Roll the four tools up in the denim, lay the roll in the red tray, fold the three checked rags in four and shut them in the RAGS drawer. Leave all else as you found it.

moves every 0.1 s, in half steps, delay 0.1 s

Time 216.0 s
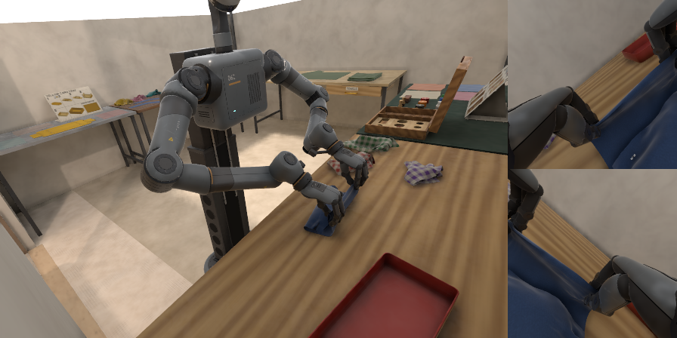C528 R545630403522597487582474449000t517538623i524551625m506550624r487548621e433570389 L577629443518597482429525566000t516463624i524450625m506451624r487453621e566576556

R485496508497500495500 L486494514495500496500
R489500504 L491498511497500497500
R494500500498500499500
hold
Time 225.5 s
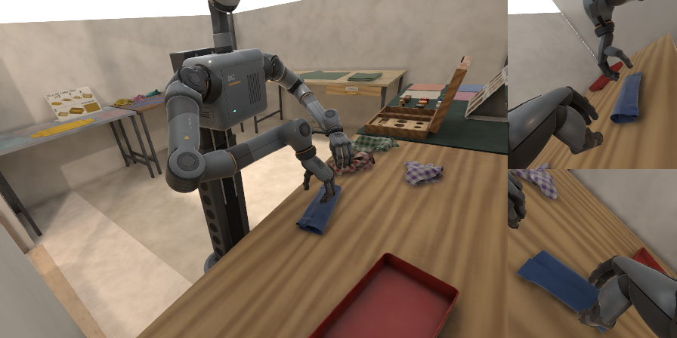C528 R539623429479597514581525447050t517513623i527580625m506580625r484580621e449571389 L572624473502590457496543590023t517473623i525434625m506434624r486434621e544566594

R516502509506502508500 L526508488494530500500
R512504507503502505500 L524506487494528500500
R507504504 L522508487497528500500
R503508503502500501500 L520510483497530500500
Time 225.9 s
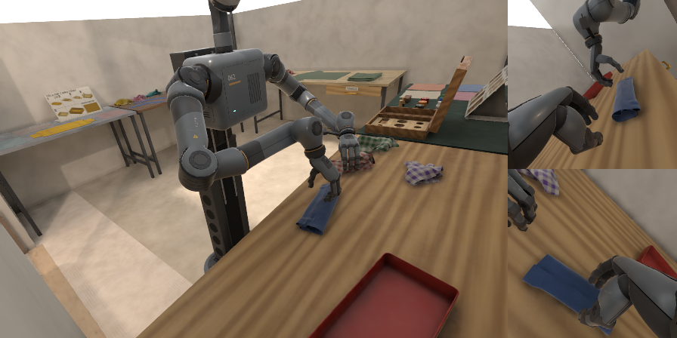C528 R542623431472594519578534447050t517513623i527580625m506580625r484580621e456572391 L578625471492588454515547587023t517473623i525434625m506434624r486434621e547573586

R499514504 L518510479497530500500
R496518505 L515512476499528502500
R496520505 L513514475499528502500
R495520506 L513514475499526502500
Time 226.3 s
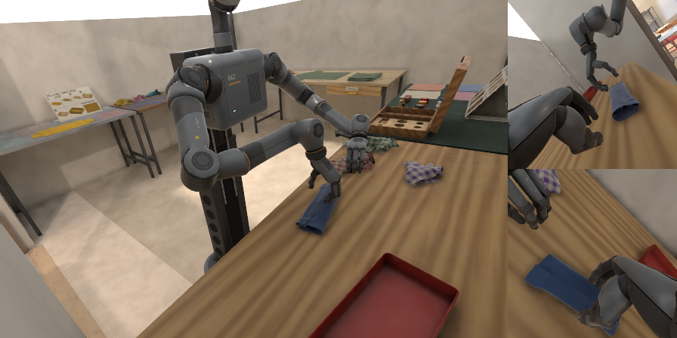C528 R542625432471594519578535448050t517513623i527580625m506580625r484580621e456573392 L581627467481587455533549581023t517473623i525434625m506434624r486434621e555576575

R495516506 L510510479499520502500
R497512503 L504506485500514500500
L501504493
L501502498498502499500
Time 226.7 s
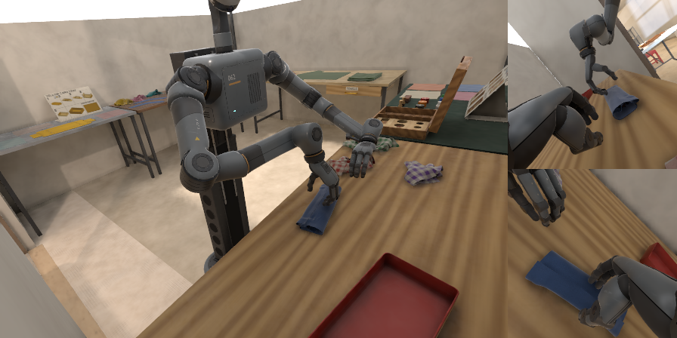C528 R542629433472594519578534448050t517513623i527580625m506580625r484580621e456574392 L583629462473587458545550574023t517473623i525434625m506434624r486434621e560578565

R499502502
hold
hold
R496504502
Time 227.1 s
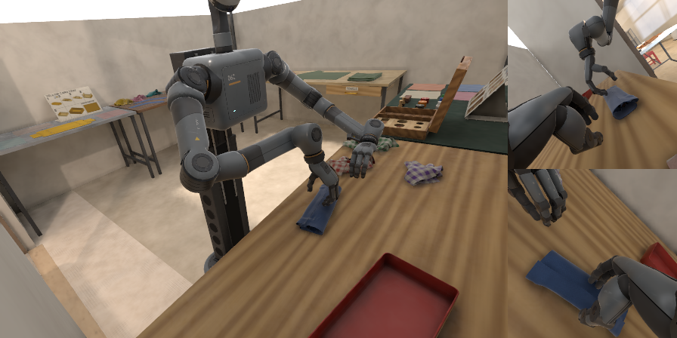C528 R542629433472594519578534448050t517513623i527580625m506580625r484580621e456574392 L583629462473586457546550573023t517473623i525434625m506434624r486434621e561578564

R493506505
R489508507
R485506511
R483504511
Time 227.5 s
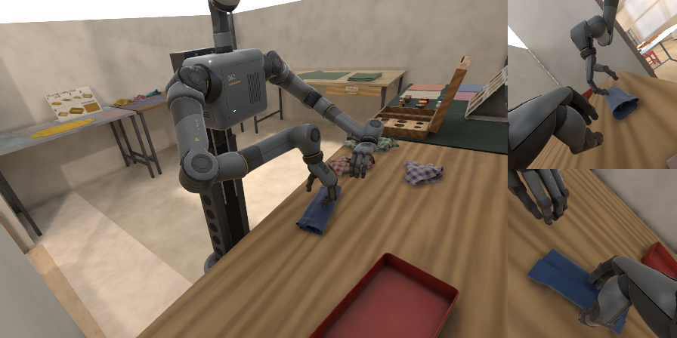C528 R540630434472594519578534448050t517513623i527580625m506580625r484580621e455575393 L583629462474586457546550573023t517473623i525434625m506434624r486434621e561578564

R483502511
R484502513
R484504513
R485506511
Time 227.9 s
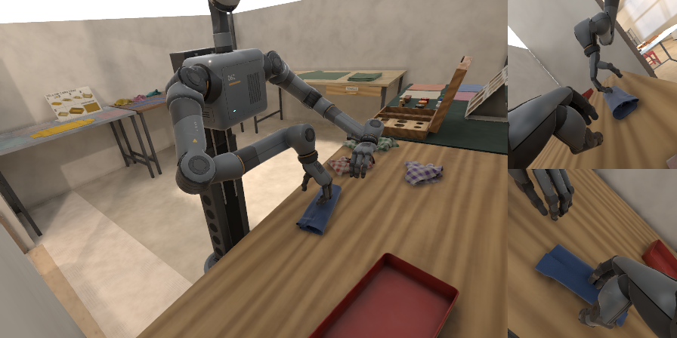C528 R537630437472594519578534448050t517513623i527580625m506580625r484580621e453576393 L583629462474586457546550573023t517473623i525434625m506434624r486434621e561578564

R485508511
R484508513
R483510511
R485510511
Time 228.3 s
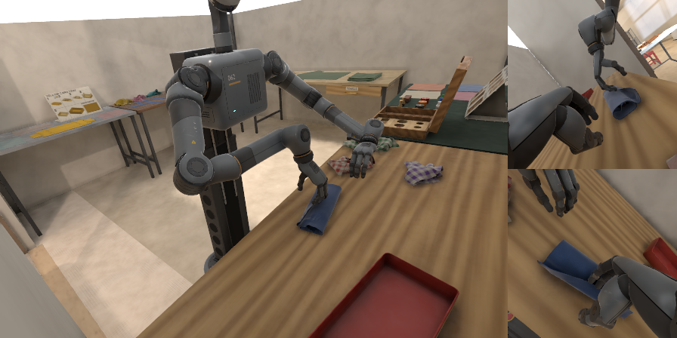C528 R534631439472594519578534448050t517513623i527580625m506580625r484580621e451577393 L583629462474586457546550573023t517473623i525434625m506434624r486434621e561578564

R487510510
R489510509e497498497
R492508506
hold
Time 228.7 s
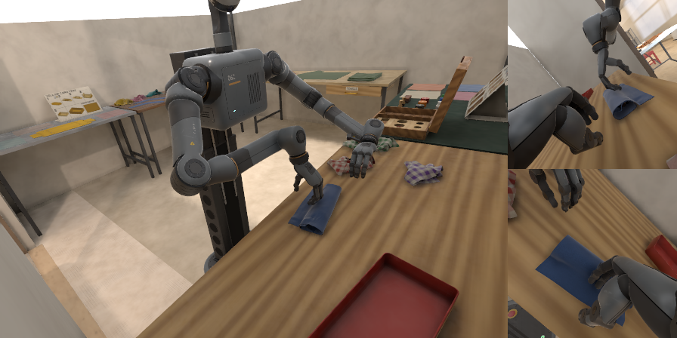C528 R530633442472594519578534447050t517513623i527580625m506580625r484580621e449577394 L583629462474586457546550573023t517473623i525434625m506434624r486434621e561578564

hold
R500502500
hold
Rt500498500i500502500m500502500r500502500
R501496498498500499500t500492500i501508500m500508500r499508500
R504488498497500495500t500487500i501513500m500513500r499513500
R510480495495498493500t500483500i501516500m500517500r499515500
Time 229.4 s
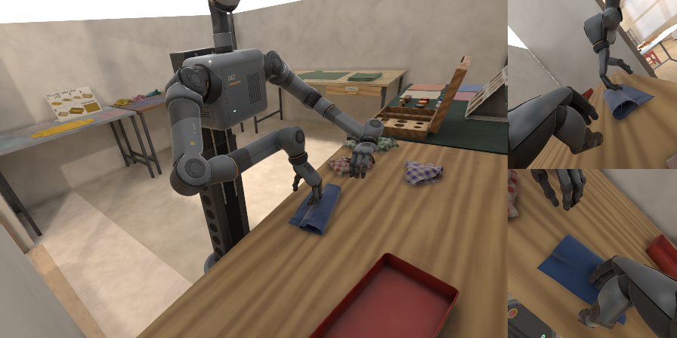C528 R530633442472594519578534447056t517511623i527583625m506583625r484583621e449577393 L583629462474587457546550573023t517473623i525434625m506434624r486434621e561578564

R512476495494498492500t500486500m500513500r499512500
R515480494493498489500i501508500r499508500
R518488494493498489500
R521496491493498489500i500501500
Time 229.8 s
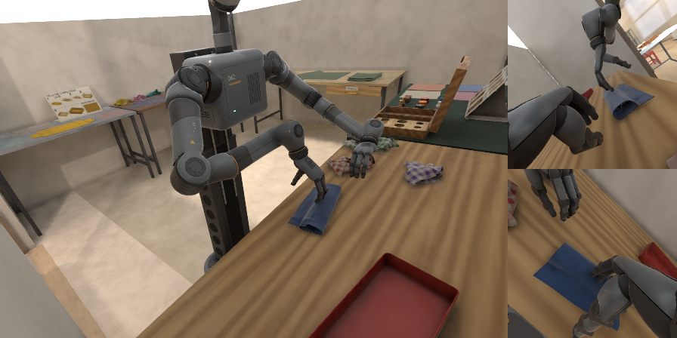C528 R533628441477596515580528447089t516493624i528598625m506599625r483598621e449576393 L583629462474587457546550573023t517473623i525434625m506434624r486434621e561578564

R523500491493500489500
R526502491493500489500
R529502490492498488500
R527502489492498488500
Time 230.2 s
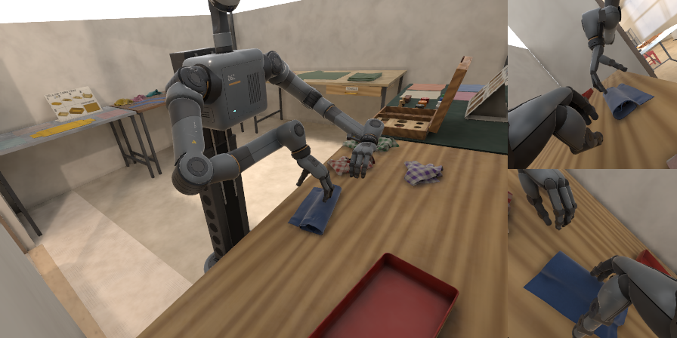C528 R538627439486598510583517447092t516492623i528600625m506600625r483601621e451576393 L583629462474587457546550573023t517473623i525434625m506434624r486434621e561578564

R526502491493498489500
R521504491495500490500
R516506493496500492500
R512518495497498495500
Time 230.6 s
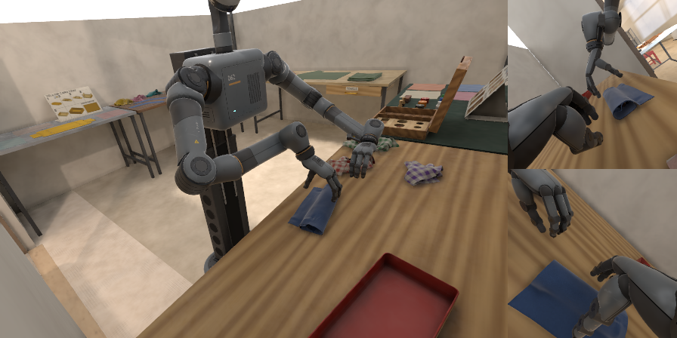C528 R544627436493600504584508447092t516492623i528600625m506600625r483601621e452577393 L583629462474587457546550573023t517473623i525434625m506434624r486434621e561578564

R508530496498498496500e502502501
R505532497
R503530497498500499500
R500530500
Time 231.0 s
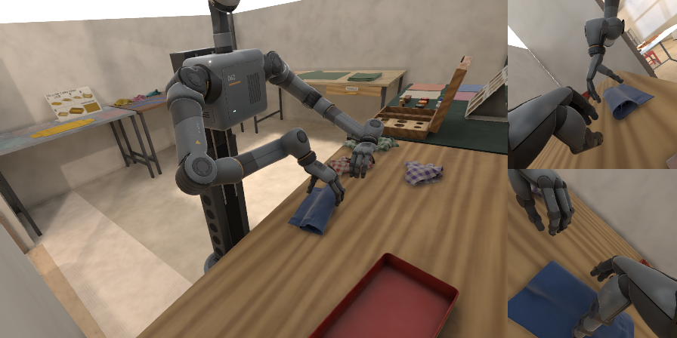C528 R547632435496600503585504448092t516492623i528600625m506600625r483601621e453577394 L583629462474587457546550573023t517473623i525434625m506434624r486434621e561578565

R500528503
R500526500
R500524500
R500520500
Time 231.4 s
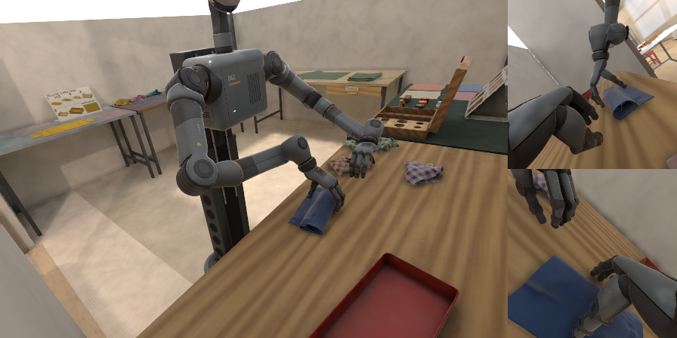C528 R547638435497600502585504448092t516492623i528600625m506600625r483601621e452579396 L583629462474587457546550573023t517473623i525434625m506434624r486434621e561578565

R500516500
hold
hold
hold
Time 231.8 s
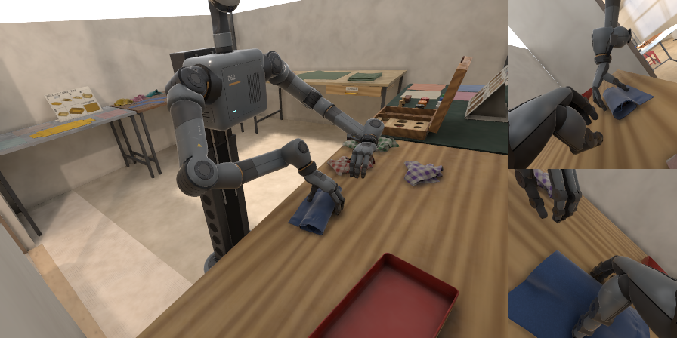C528 R547641435497600502585504448092t516492623i528600625m506600625r483601621e452580396 L583629462474587457546550573023t517473623i525434625m506434624r486434621e561578565

Rt500505500i500495500m500496500r500495500
hold
Rt500505500i500496500m500496500r500495500
Rt500504500i500496500m500496500r500495500
Rt500505500i500496500m500496500r500495500
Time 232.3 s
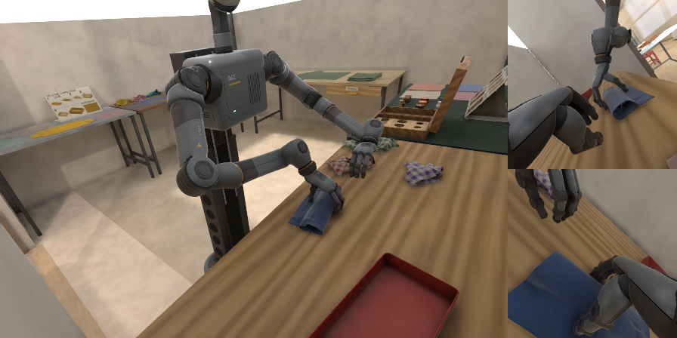C528 R547641435497600502585504448082t517497624i528595625m506597625r483596621e452580396 L583629462474586457546550573023t517473623i525434625m506434624r486434621e561578565

Ri500496500m500496500r500495500
Rt500504500i500496500m500495500r500495500
Rt500504500i500496500m500495500r500495500
Rt500504500i500496500m500495500r500495500
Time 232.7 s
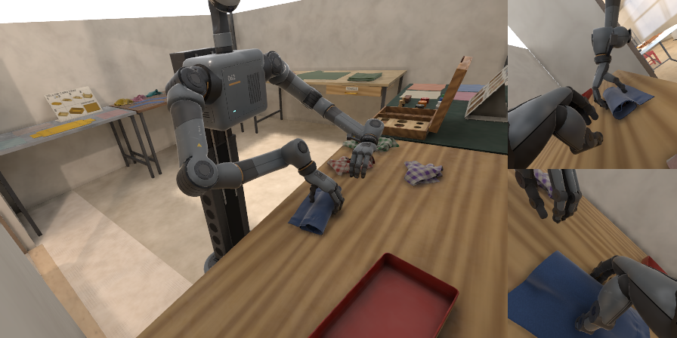C528 R547641435497600502585504448072t517503624i528590625m506591625r484590621e452580396 L583629462474586457546550573023t517473623i525434625m506434624r486434621e561578565

Rt500504500i500496500m500495500r500495500
Rt500504500i500496500m500495500r500495500
Rt500504500i500496500m500495500r500495500
Rt500504500i500496500m500495500r500495500
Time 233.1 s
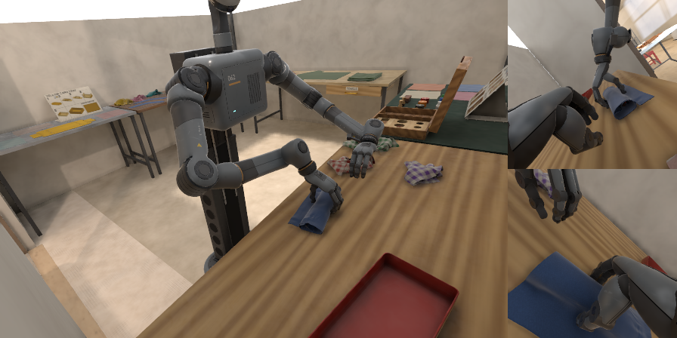C528 R547641435497600502585504448062t517507624i527585625m506585625r484584621e452580396 L583629462474586457546550573023t517473623i525434625m506434624r486434621e561578564

Rt500504500i500495500m500495500r500495500
Rt500504500i500495500m500494500r500495500
Rt500504500i500495500m500494500r500495500
Rt500500499i500495500r500495500
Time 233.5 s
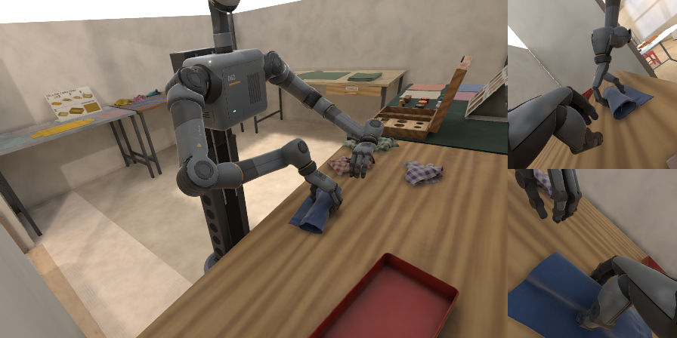C528 R547640435497600502585504448056t517509624i527581625m506581625r484580621e452580396 L583629462474586457546550573023t517473623i525434625m506434624r486434621e561578564

Ri500495500m500494499r500495500
Rt500501500i499494500m500494499r500495500
Ri499494500m500494500r500495500
Ri499494500m500494500r500494500
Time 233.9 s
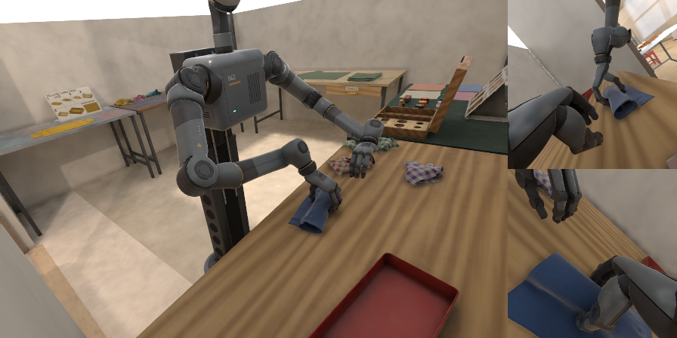C528 R547640435497600502585504448055t517505623i526576625m506577625r485576621e452580396 L583629462474586457546550573023t517473623i525434625m506434624r486434621e561578565

Ri499493499m500494499r501494500
Rt500504500i499493499m500493499r501494499
Rt500504500i499492499m500493499r501493499
Rt500504500i500498499m500497499
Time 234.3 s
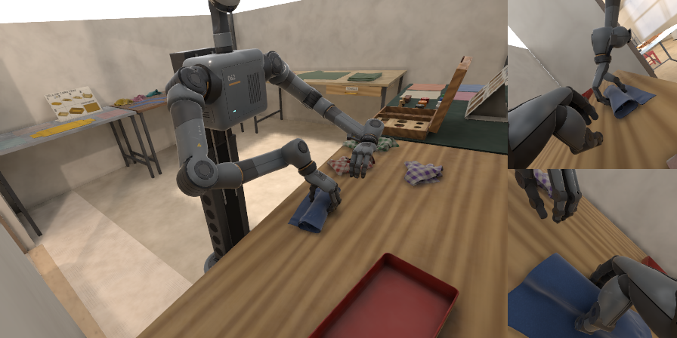C528 R547640435497600502585504448055t517502623i526573625m506573625r485571622e452580396 L583629462474586457546550573023t517473623i525434625m506434624r486434621e561578565

Rt500509501i500496499
Rt500515500i499493498m500497498
Rt500519500i499491498m500496498r500498499
Rm500496499
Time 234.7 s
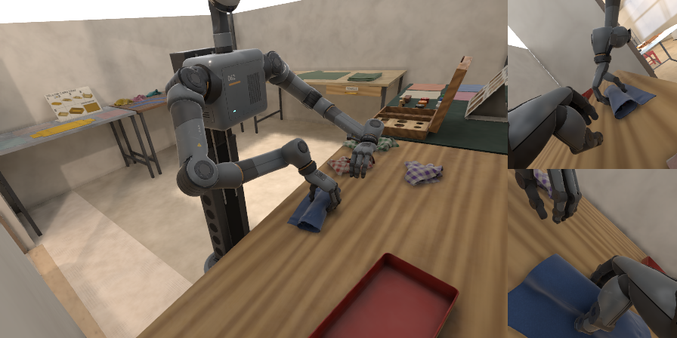C528 R547640435497600502585504448054t517501623i526572625m506571625r486568621e452580396 L583629462474586457546550573023t517473623i525434625m506434624r486434621e561578565

hold
Rr500499500
hold
Rr500499500
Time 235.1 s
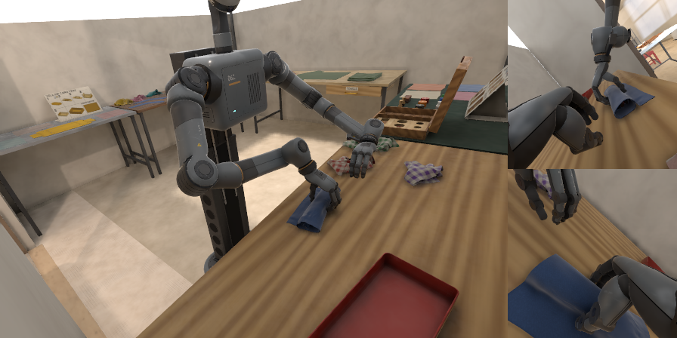C528 R547640435497600502585503448053t517502623i526572624m506572625r485569621e452580396 L583629462474586457546550573023t517473623i525434625m506434624r486434621e561578565

hold
hold
hold
hold
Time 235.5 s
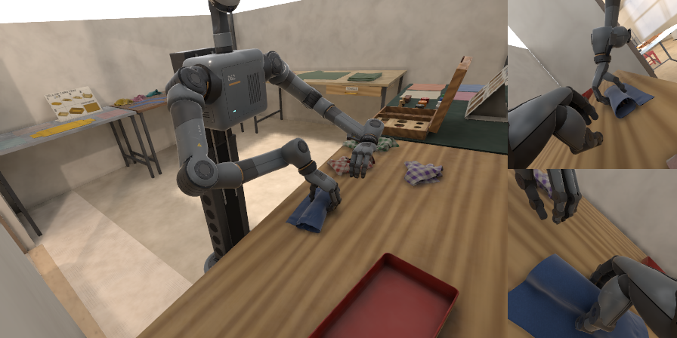C528 R547640435497600502585504448053t517502623i526572625m506572625r485569621e452580396 L583629462474586457546550573023t517473623i525434625m506434624r486434621e561578564

hold
R498500499498500499500
R498494499498500496500
R497486497498500496500
R497478497497500495500
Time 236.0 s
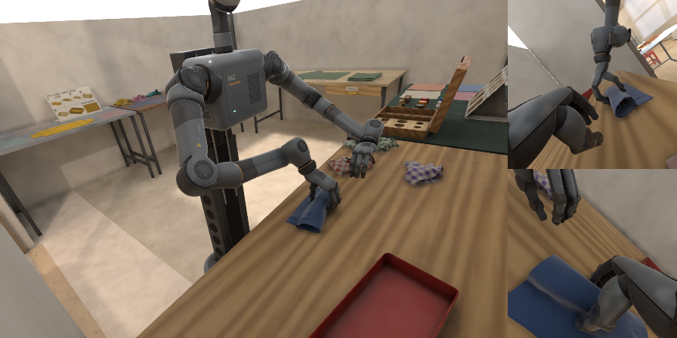C528 R547639435498600501585502448052t516504623i526572624m506572625r485569621e452580396 L583629462474586457546550573023t517473623i525434625m506434624r486434621e561578565

R500474497495500490500t501515499i499492499m500494499r500499500e496490492
R500474497495500490500t500511498i499493499m500493499
R500474497495502490500t500508499i499493500m500493500r500499500
R500474497493502489500t500507499i499494499m500493499r500499500
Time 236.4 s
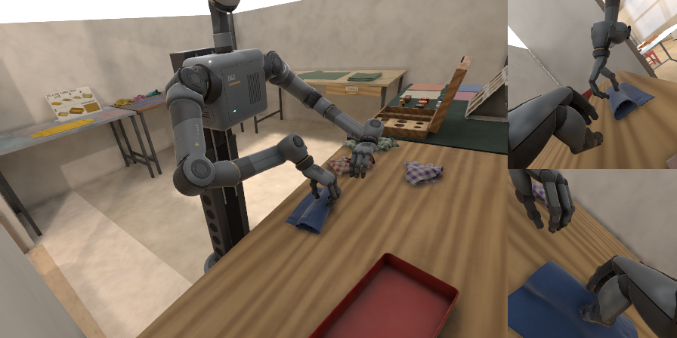C528 R547634434504600498585496448025t518521623i525561623m506565623r486567621e451578394 L583629462474586457546550573023t517473623i525434625m506434624r486434621e561578565

R501476496493502489500t500506500i499494500m500494500r500499500
R501476496493502489500t499498501i500504502m500501501r500499500
R500486497495500493500t499500501i500501502m500498501r500496500
R500498497497500497500t500502501i500499501m500497501r500496500
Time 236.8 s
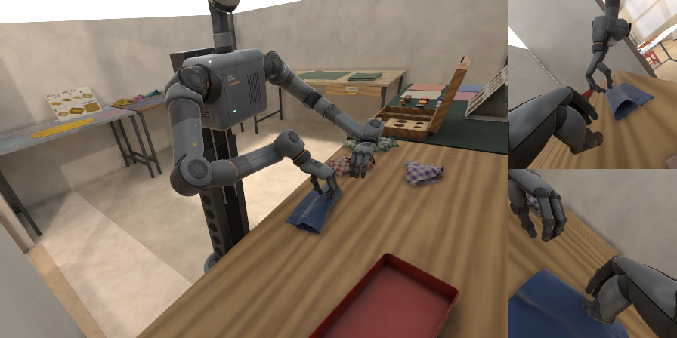C528 R547628433512599493584487447013t517528622i524556623m506558624r486566621e449578394 L583629462474586457546550573023t517473623i525434625m506434624r486434621e561578564

R500502500t500504501r500496500
Rt500504500i500495500m500495500r500496500
R500502500t500505500i500496500m500495500r500496500
Rt500505500r500496500
